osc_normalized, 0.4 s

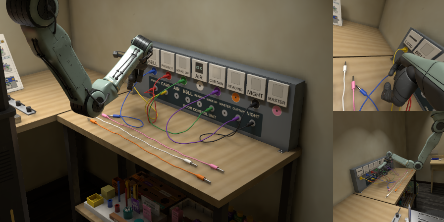R 601 259 930, -15 13 -98, 64 77 0, 12, tips 22 34 129, 23 79 130, 8 52 90, -14 49 79. Camera -502 -1263 1620, 60 70 -39, 76 -66 0

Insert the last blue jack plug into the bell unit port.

[-0.190, -0.075, -0.418, 0.203, 0.206, -0.274, 0.79, 0.000, 0.000, 0.000, 0.000, 0.000, 0.000, 0.000, 0.000, 0.000, 0.000, 0.000, 0.000]
